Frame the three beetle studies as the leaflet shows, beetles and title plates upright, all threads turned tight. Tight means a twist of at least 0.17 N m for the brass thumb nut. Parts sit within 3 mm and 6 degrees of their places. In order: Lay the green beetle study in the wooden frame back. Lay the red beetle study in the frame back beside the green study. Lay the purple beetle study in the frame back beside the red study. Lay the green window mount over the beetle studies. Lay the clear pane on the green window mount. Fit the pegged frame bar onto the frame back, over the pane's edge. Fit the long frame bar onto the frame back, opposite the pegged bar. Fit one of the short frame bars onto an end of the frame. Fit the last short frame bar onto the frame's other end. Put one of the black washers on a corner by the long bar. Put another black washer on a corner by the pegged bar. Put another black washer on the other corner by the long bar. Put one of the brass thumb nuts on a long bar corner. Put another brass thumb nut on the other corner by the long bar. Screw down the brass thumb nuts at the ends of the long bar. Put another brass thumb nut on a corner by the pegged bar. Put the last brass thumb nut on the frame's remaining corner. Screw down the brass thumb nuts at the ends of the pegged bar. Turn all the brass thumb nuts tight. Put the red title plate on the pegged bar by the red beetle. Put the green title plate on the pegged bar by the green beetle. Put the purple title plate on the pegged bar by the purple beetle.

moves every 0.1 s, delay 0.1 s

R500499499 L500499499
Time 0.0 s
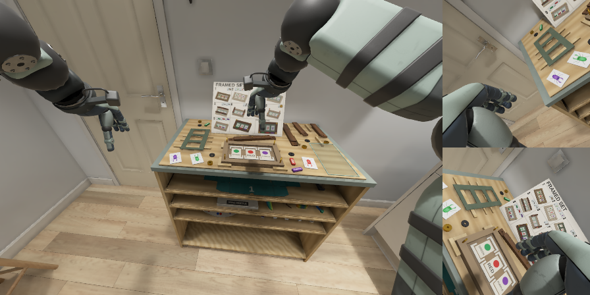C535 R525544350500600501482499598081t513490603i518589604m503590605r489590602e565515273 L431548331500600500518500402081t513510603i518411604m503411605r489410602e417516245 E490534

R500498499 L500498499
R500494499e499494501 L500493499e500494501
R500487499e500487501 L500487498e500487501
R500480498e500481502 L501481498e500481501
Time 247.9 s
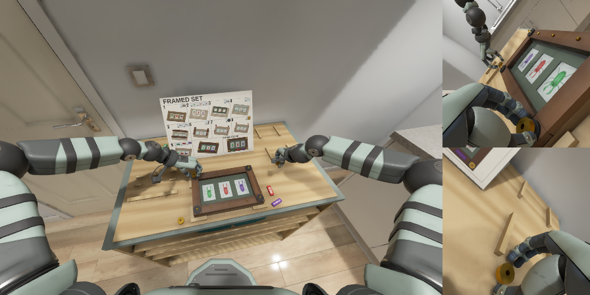C548 R568642356500600500507500600034t513516604i519563605m505563605r492534556e605563282 L470631332514599503403515481017t512476604i520448605m505446605r491463546e399550283 E500547

hold
Ri501501500 Lt501486496i499505499m500508497
Rt500501500i501499500m500499500 Lt501490497i499503499m500506498
Rt500505500i500495500m500495500 Lt500496499i500501499m500502499
Rt500508500i500492500m500492500 Lt500500499i500500499m499500500
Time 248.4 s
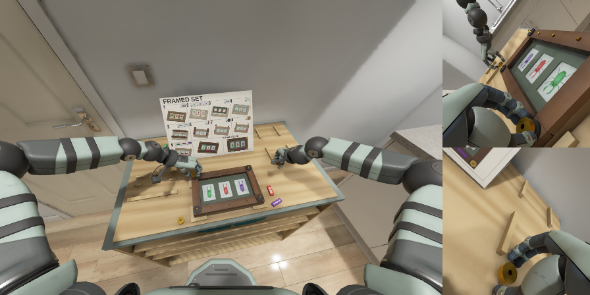C548 R568643356500600501507499600035t513515604i520563605m505563605r492534555e605563282 L470631332514599503403515481017t512476604i520448605m505446605r491463546e399550283 E500547

Rt500503500i500497500m500498500 L500499499t500501500m500499500
Rt500507499i499496499m500498499r500500499 L500498499i500499500m500499500
Rt501515496i499492498m500494498r500500498 L500492499m500499500
Rt502523492i498487497m499489496r500500497 L498486499500499500500t500502500i500497501m500497500
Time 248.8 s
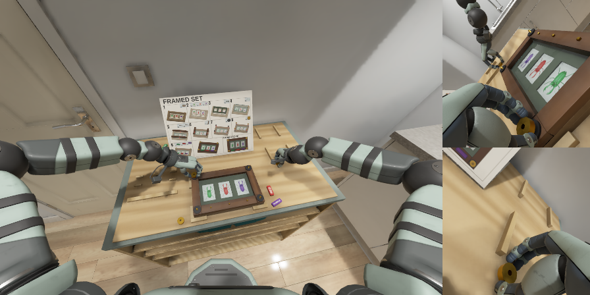C548 R568643356500600501508499600025t513521604i520559605m505558605r492534555e605563282 L470631332514599503403515481020t512478604i520447604m505445605r491463546e399550283 E500547

Rt502521493i499488497m499489497 L488482499500493501500t500506500i500492501m500494500r500501502
R500498498i499487496m499490496r500500498 L474481500498485502500t500505500m500494500r500502505
R500493498m500490496r500500498 L456483501496475504500r500502506e477495470
R499486499500498500500t502521492i498486496m500489496r500500498 L444486502495467506500r500502506e473498464
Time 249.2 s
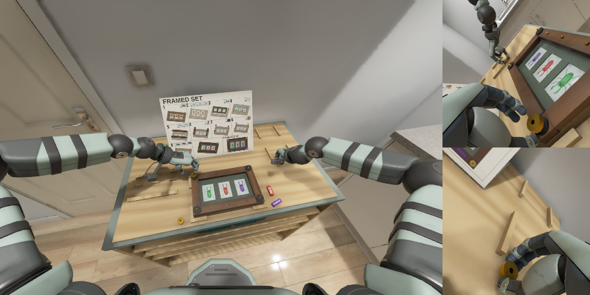C548 R568643356500600501507499600016t513526603i520556605m504555604r492534552e605563282 L465624332513599503405513471030t512482604i520441605m505440605r491465548e395546277 E500547

R494484498500491500500i498488497r500500498 L439488502496465506500i499499500r500501504
R489485496500482500500e506499493 L443489502497467506500r500500503
R483489494500471500500r500501498 L455492501498473506500
R479490493500462501500 L469494501499481505500r500500501
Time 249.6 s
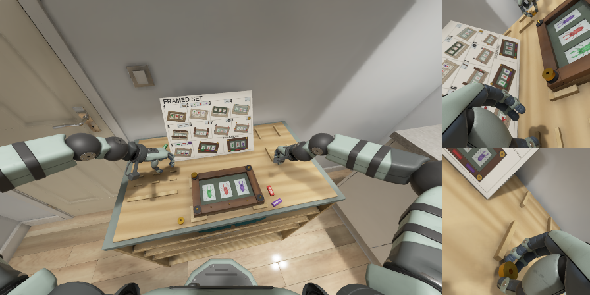C548 R567638356500600500499500600016t513526604i521555605m504554604r492534550e607561280 L444620333505600502425505434033t512483604i520439606m505438605r491466554e385546262 E500547

R477490492500458501500 L485496501500491503500
R476490491500457501500r500501498 L495498500500497501500
R475490491500456501500
R476490492500456500500
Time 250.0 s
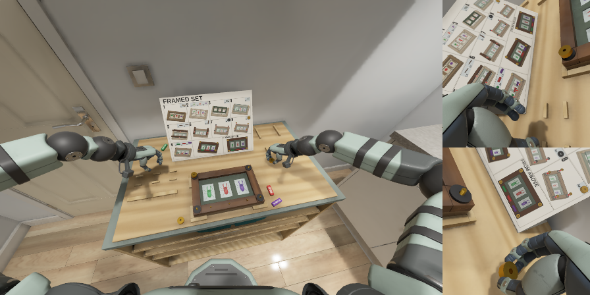C548 R556633353500600500441500580016t513526604i521555605m504554604r492535548e608560278 L433618334500600501442500418033t512484604i520438606m505438605r491466555e383546258 E500547

R475490491500457500500
R475490490500457501500e475495522
R475490490500457501500e469493524
R475490491500457501500
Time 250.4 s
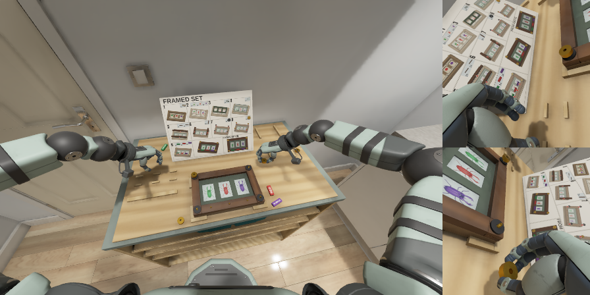C548 R546629349500600500405500530016t513526604i521555605m504554604r492535547e600557285 L433618334500600501442500418033t512484604i520438606m505438605r491466555e383546258 E500547

R475490491500457500500
R476490491500457500500i497488496r500501500
R477490491500459501500
R479493491500464501500 L500499498
